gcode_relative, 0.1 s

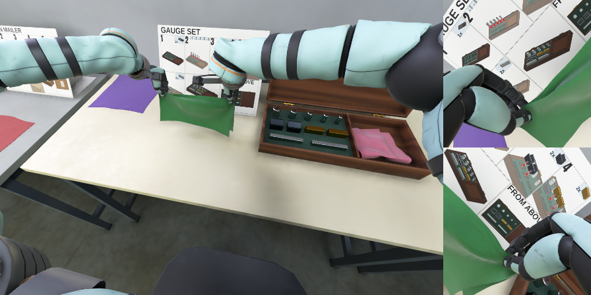R 581 83 160, 0 0 -100, 100 0 0, 0, tips 14 37 103, 18 47 105, 3 42 103. L 583 313 160, 0 0 -100, -100 0 0, 0, tips 14 -35 103, 18 -47 105, 4 -46 104. Base. Head 11 46. Camera 140 15 514, 58 14 -80, 20 -98 -3

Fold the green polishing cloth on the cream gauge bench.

M100 (base) 0.0 -17.1 0.0
